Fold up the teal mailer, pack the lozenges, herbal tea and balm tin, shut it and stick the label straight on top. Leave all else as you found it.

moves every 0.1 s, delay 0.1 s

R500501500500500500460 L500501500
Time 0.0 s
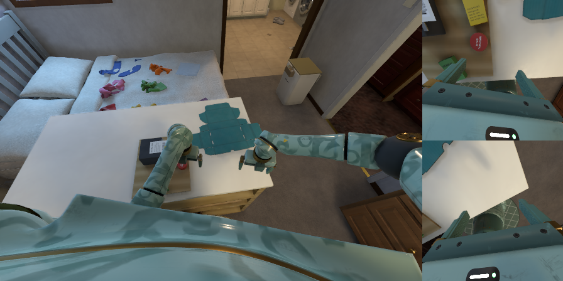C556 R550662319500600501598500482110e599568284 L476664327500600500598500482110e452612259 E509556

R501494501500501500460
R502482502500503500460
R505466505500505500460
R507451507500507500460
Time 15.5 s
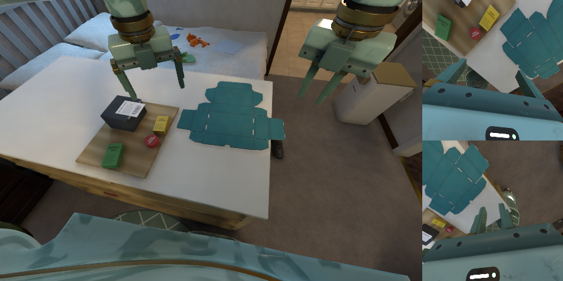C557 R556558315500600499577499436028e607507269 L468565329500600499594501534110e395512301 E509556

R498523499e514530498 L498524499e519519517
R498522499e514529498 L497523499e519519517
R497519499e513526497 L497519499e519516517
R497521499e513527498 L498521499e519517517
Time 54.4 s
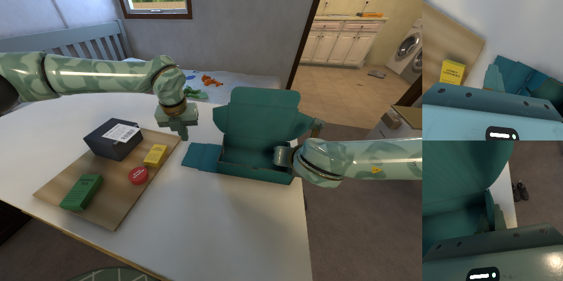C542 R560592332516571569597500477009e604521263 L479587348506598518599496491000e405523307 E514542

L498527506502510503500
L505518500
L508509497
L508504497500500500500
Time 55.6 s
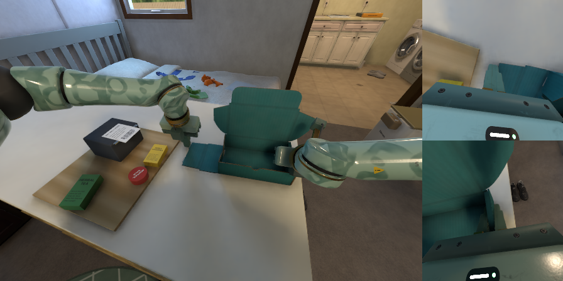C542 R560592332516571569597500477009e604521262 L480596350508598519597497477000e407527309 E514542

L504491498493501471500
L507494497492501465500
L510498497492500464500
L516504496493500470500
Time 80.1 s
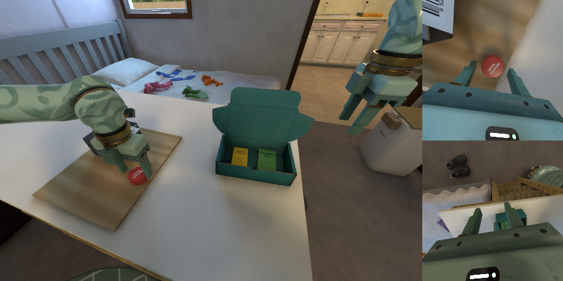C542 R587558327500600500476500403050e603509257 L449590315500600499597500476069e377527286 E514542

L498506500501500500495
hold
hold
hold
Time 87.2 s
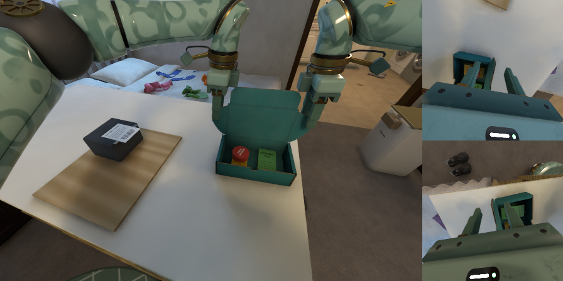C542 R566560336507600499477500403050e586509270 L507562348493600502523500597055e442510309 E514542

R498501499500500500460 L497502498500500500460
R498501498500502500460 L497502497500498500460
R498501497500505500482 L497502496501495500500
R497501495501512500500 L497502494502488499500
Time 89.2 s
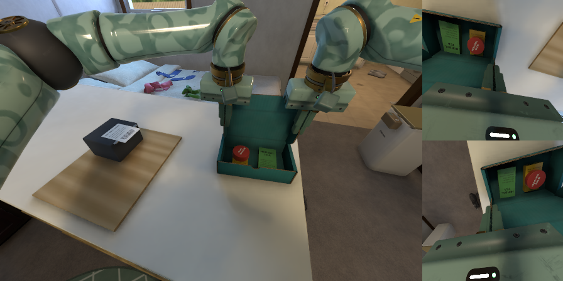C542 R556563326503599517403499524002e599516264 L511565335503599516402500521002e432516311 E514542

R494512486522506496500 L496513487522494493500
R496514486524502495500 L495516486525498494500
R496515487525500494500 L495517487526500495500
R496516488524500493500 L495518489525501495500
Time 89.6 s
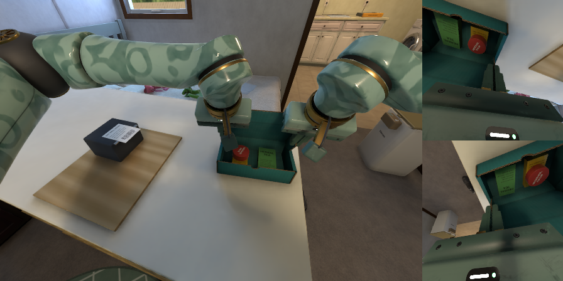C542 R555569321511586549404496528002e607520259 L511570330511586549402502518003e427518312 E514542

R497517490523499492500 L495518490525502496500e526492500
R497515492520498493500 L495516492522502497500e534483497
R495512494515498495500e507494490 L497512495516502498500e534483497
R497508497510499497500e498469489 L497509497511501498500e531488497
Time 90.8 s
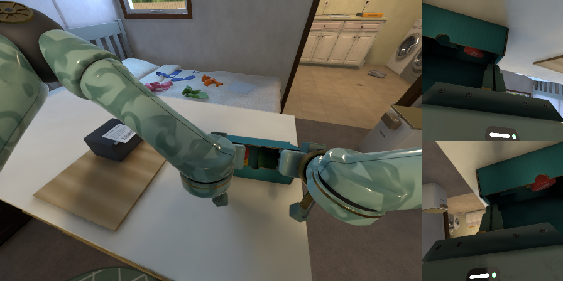C542 R554576317518563576403498524002e604512259 L509577326517563575402501521002e435511310 E514542

hold
hold
L497499498
L496496493e518492497
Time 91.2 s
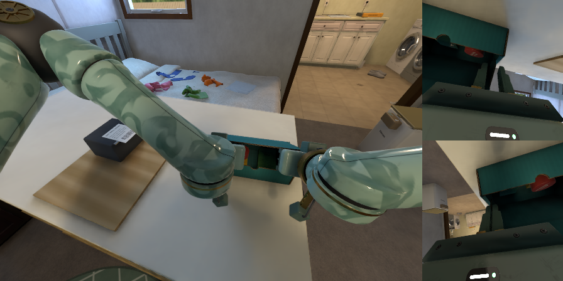C542 R554576317518564575403498524002e604512259 L509577326517563576402501522024e435511310 E514542

L492492489499501500500e512486494
L485488487498504500500e497486494
L477486492494508499500
L471485502490515498500
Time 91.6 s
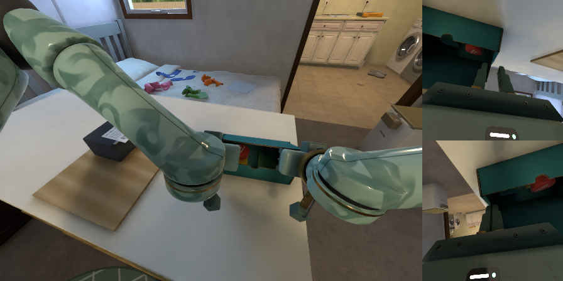C542 R554576317518563575403498524002e603512258 L505573322521565573403502526024e432505307 E514542

L475484514486521498500
L490481524483526498500
L508479529481529497540
L523483528480530496540e516516514
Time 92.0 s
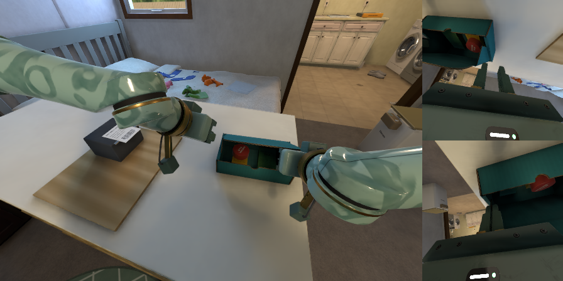C542 R554576317518563575403499524002e604512258 L500565328542577548416513553027e401513302 E514542

L536490524480531495540
L549502517480531495533
L557512510481530496500
L558519503482528497500
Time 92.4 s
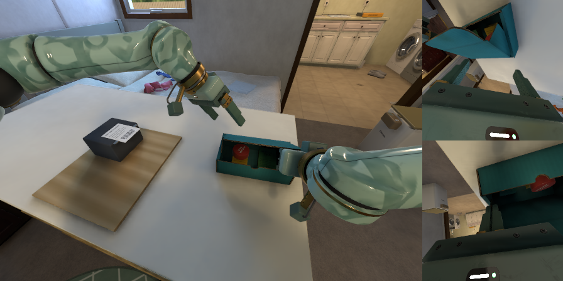C542 R554576317518564575403499524002e604512258 L516562338558582502446536576098e408521307 E514542

L551523497484524497500
L540528489488518497500
L528529486493512498488
L517525487497506499500
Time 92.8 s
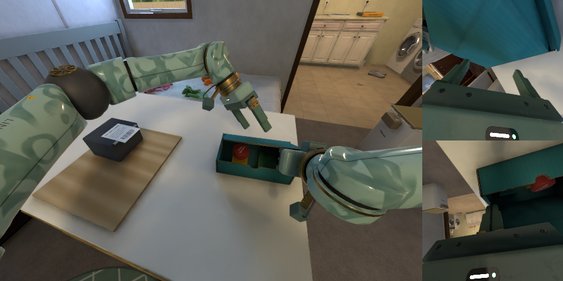C542 R554576317518564575403499524002e603512258 L537573337556576466474555579096e441533314 E514542

L509518491499502500486
L503512494
L500509494501500501500
hold
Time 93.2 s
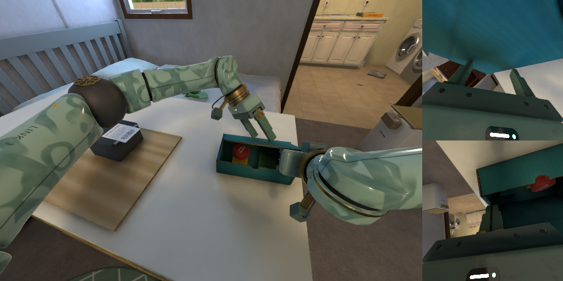C542 R554576317518563575403498525002e604512258 L540577336556575464476556579083e444535315 E514542

R497499501500499500522
hold
R498500501500500500500
L498504497501499501500
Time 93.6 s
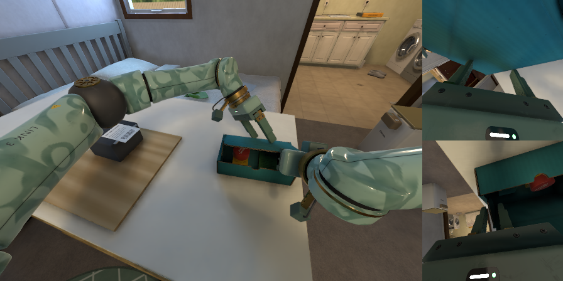C542 R554575317517563576403498524024e604512258 L541578335555575464476556580083e443535314 E514542

R498499497 L498504497
R497496493
R497491487498500500500 L498504497501500501500
R498486481494499502500
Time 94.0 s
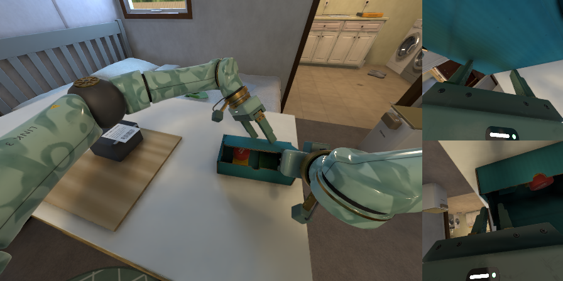C542 R554574315518563575403498524024e604511258 L541578335556575465475555580083e443535314 E514542

R502481476488499504500 L498503497
R508480473477499506500
R507479474468498509500
R499478478464497512500
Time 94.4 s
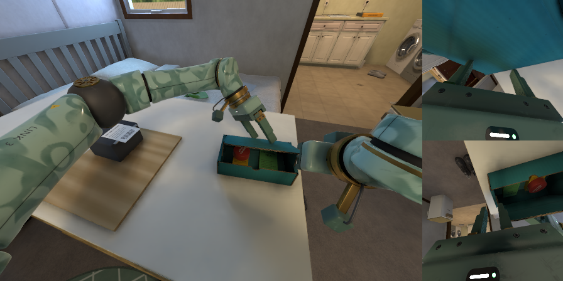C542 R557567305512581558403498523024e610507249 L541578335556575465475555580083e443535315 E514542

R489479482463497513500
R481482486462497513500
R474486491462496513476
R466495500463496513500
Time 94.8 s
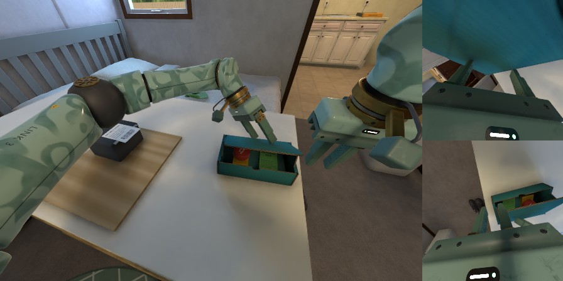C542 R552558298493599509403492522023e609505247 L541578335556576465475555580083e443535315 E514542

R462502506466497511500
R466506508474498508500
R476505506483499506500
R488503502492500503500e497508506
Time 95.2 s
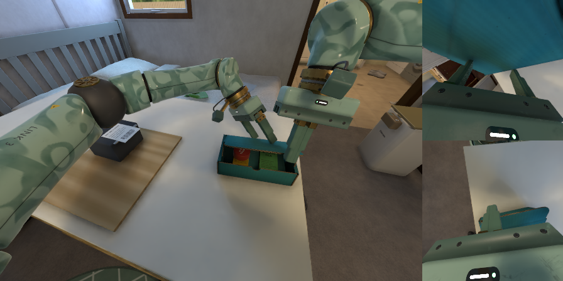C542 R539558300479591465403487522000e595508263 L541578335556575465475555580083e443535314 E514542

R496502500e506503498
Re508502495
hold
hold
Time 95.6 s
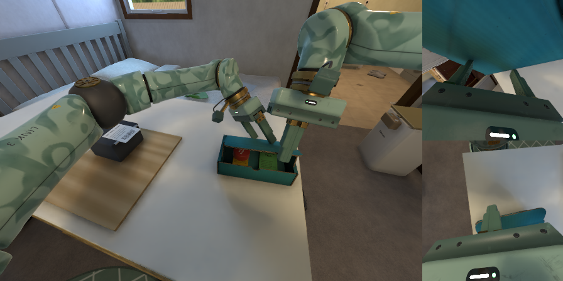C542 R537559301478590461404486523000e592509267 L541579335555576465475555580083e443536315 E514542

hold
hold
R499501500
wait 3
R500501505
R501502510
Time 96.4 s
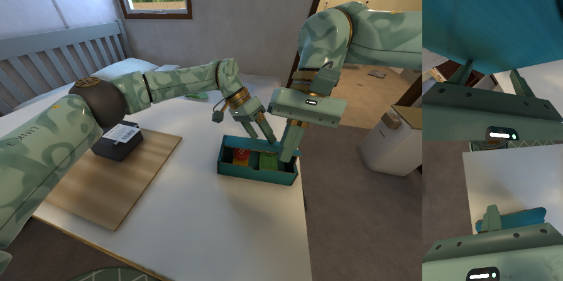C542 R538559301478590462404486523000e592509266 L541579335555576465475555580083e443536315 E514542

R499509509
R498517503
R498523501504501499500
R499526502508501498500
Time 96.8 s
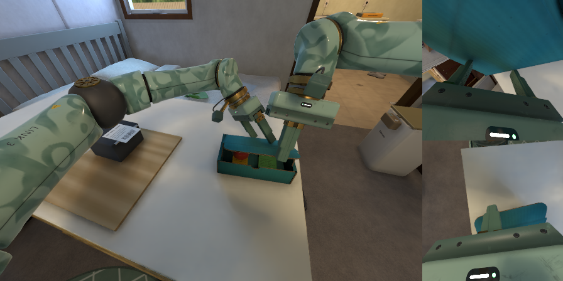C542 R538564303478590462404486523000e591512268 L540579337556576467475553581084e443535315 E514542

R499526505511501498500
R500526509513502497500
R501525514516502497500 L500503489496501500506
R501523518518502497500
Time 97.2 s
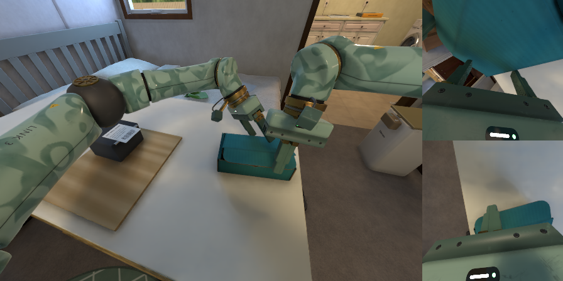C542 R538574305481595476404487523000e595515267 L540579337555577468475552581084e443535315 E514542

R501518518517502497500
R501513518515502497500
R501508515511502498500 L498503494500501501500
R501505511508502499500 L498504494502501502500
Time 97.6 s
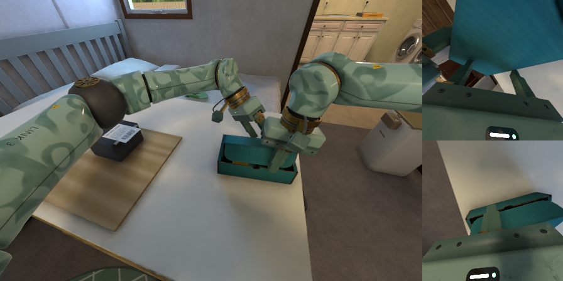C542 R539579311485599494404486523000e597516266 L541579336556576466475554580083e443536315 E514542

R501502507508501498500 L498505494505502502500
R500501504509501498500 L498507494508503503500
R499500502512502498500 L498509494509504504510
R499499502514502497500 L498511494510504504500
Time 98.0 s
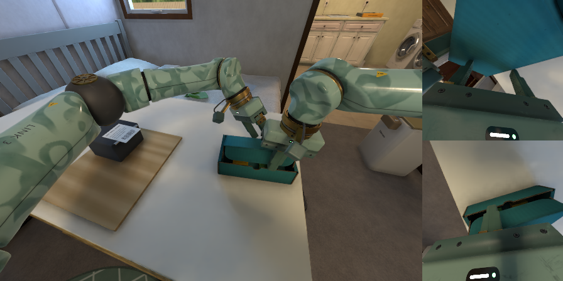C542 R540581313488599507404486523000e599516265 L541579336553580472476546585091e443534315 E514542

R499498502516502497500 L498511492511503504490
R498497501516503497500 L498512492512503504500
R496495496513502498500e516498485 L498513493513503505500
R495493491509501498500e515496485 L497511496513502505500
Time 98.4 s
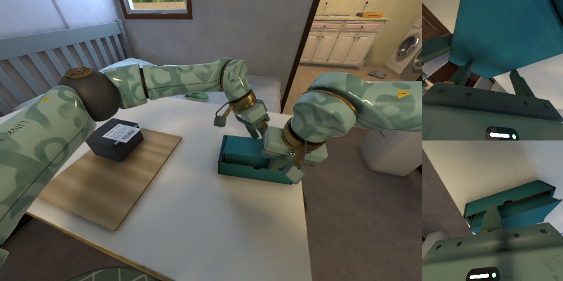C542 R540581312492596526404486523000e601515262 L541581334549585481477533591081e442531314 E514542

R494490487506501499500e516496484 L497511496513501504500
R494490484 L498508497513500504497
R494491484 L498506498512500503500
R495493487501500500500 L498505498510500503500
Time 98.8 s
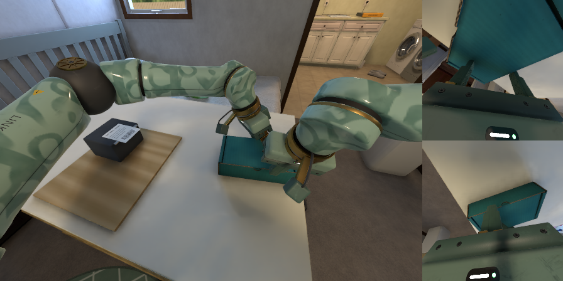C542 R539577306494594533404486523000e602511260 L541584333545589497477515596079e441528314 E514542

R497497493
R498500497
L497507500501500501500
hold
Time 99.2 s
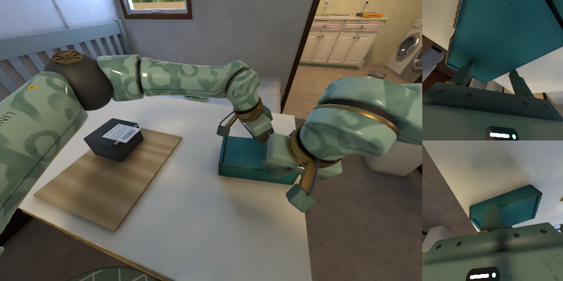C542 R538575304494594533404486523000e602509259 L541583333544590502476510597079e442525314 E514542

hold
hold
R498501501
R498501502
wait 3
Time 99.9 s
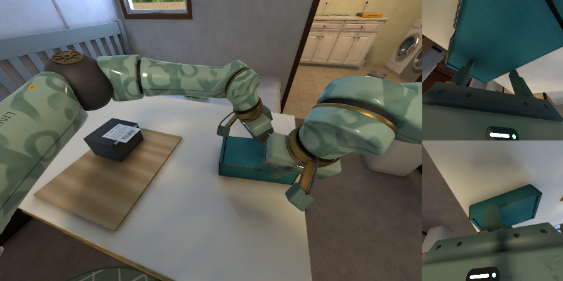C542 R538575304494594533404486523000e602509259 L541583333544590502476510597079e442525314 E514542

R501492499 L495501500
R504484499 L493494502
R505481499 L488484504502500502500
R504485498 L481478504502498505460
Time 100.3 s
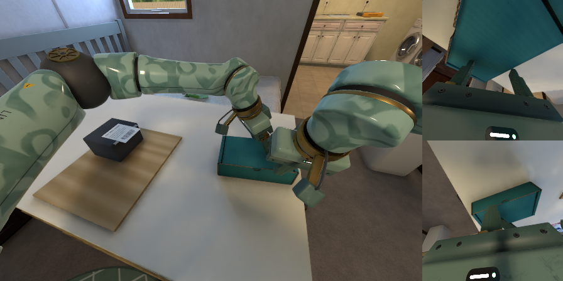C542 R540570304494594533404486523000e603507256 L539580334543590503476508597078e440523313 E514542

R501492498 L465485506502494511460
R500498501499500500510 L449495508503489518462
R504499507498500501509 L437500510504486522500
R512499513497499503500 L433500510505484524500
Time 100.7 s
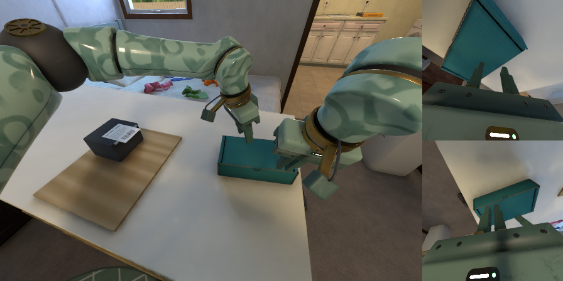C542 R541567304493594532404485523009e604506254 L524576337525596510465500594036e436515311 E514542

R524497525495499506500 L432499509506482524500
R534496536493498509500 L431498508507480523500
R536495538493498510500 L429497507508479522500
R530496532494499508500 L430495505509478521500e516477488
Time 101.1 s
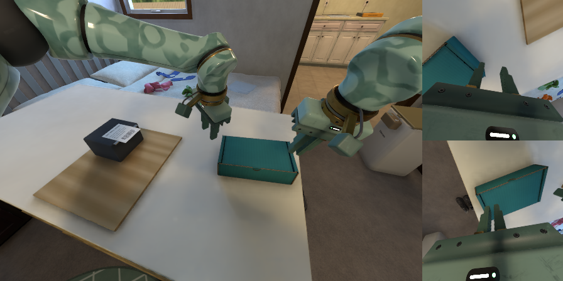C542 R553566316483595524405477522008e609511252 L496575341489597520446477581036e431504306 E514542

R518497520496499505500 L429494502511477520500e514483491
R506499508 L429494499512476520500e510492496
R499500502 L429496495514474519500e506500501
L433496492515474518500e504505504
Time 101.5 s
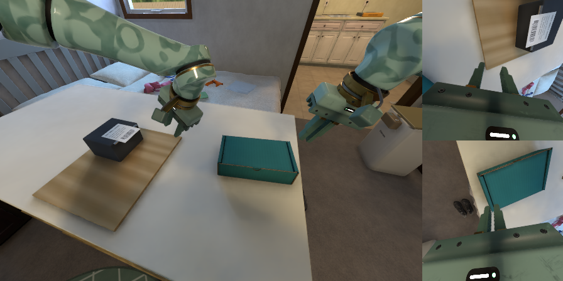C542 R560564323476595519407472522008e610514252 L465572342452584526433445550036e424497301 E514542

L445498491513478515500e505508506
R498501499 L459500492510484511500e510505505
L477500495506491506500e515503505
Le521500505
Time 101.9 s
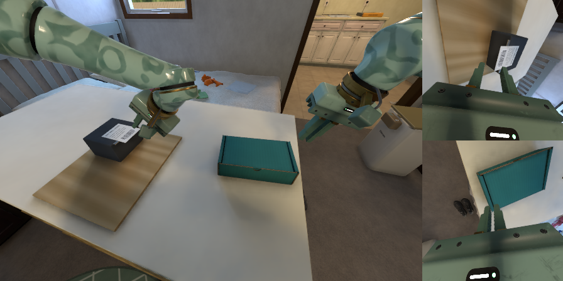C542 R560564323476595520406472522008e610514252 L448571339434571525433430524036e418499301 E514542

hold
hold
hold
hold
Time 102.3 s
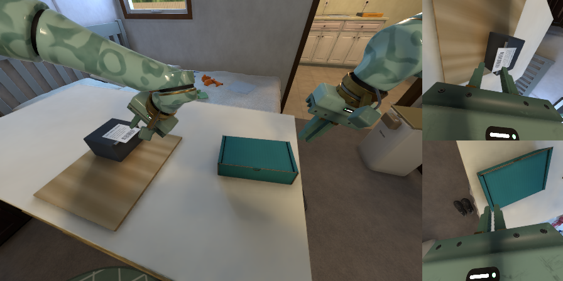C542 R560565323476595520406472522008e610514252 L448571339433571524434429524036e418499302 E514542

hold
R498500498
hold
hold
hold
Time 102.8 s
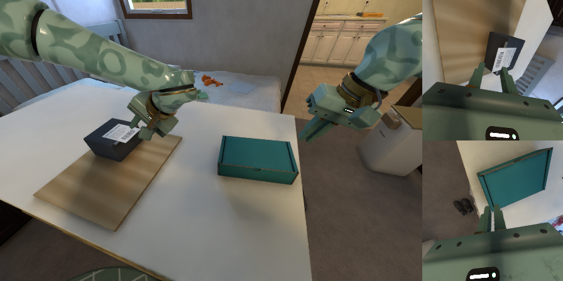C542 R560564323476595520406472522008e610514252 L448571339433571524434429524036e419499302 E514542

L491507499
L485512500
L480512502
L479508504
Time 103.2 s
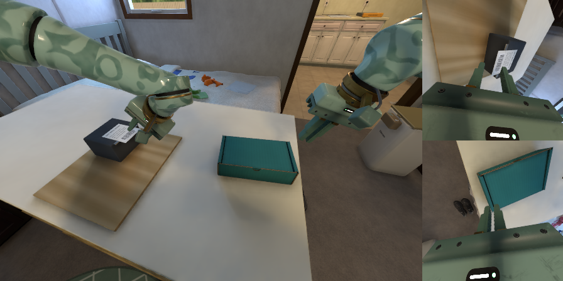C542 R560564323476595520406472522008e610514252 L445574340434571524434429524036e417501302 E514542

L479505505
L480502505500500500496
L485500503
L492498501500500500486
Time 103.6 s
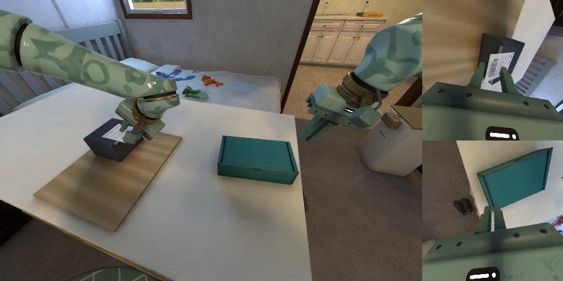C542 R560564323476595520406472522008e610514252 L437576342434571524433429524032e410502300 E514542

R498500499 L497496499
L498495499500500501496e518499506
L498496499
L498498499
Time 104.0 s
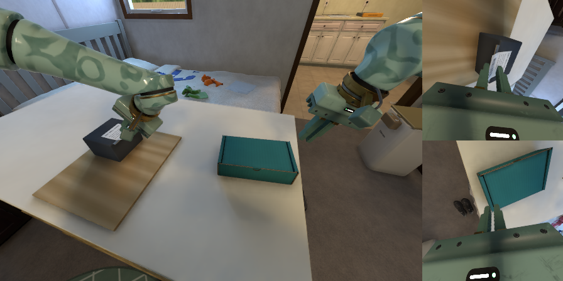C542 R560564323476595520406472522008e610514252 L437573342433571524434429524017e409501300 E514542

hold
hold
L498501500500500500484
hold
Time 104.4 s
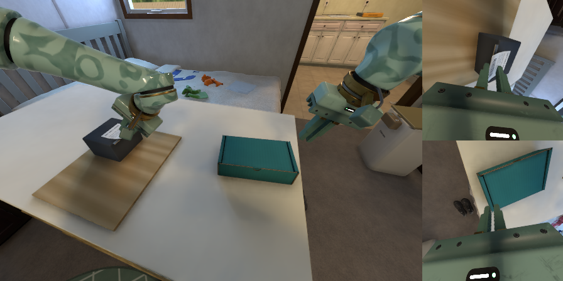C542 R560564323476595520406472522008e610514252 L437573342433570524434429524004e409501300 E514542

hold
hold
L498497499
L498493499
